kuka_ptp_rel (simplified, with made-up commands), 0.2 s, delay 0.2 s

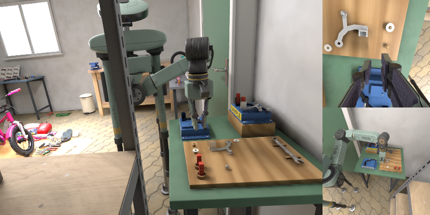R joints -93 112 75 110 64 96 -19, 586 231 911, 0 0 -100, -4 -100 0, 19. Torso joints 543. Base. Camera 1189 61 1177, -95 7 -31, 10 99 -9

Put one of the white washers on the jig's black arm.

PTP_REL {A1 3.99, A2 -0.45, A3 2.27, A4 -1.94, A5 1.10, A6 -0.93, A7 -0.62}
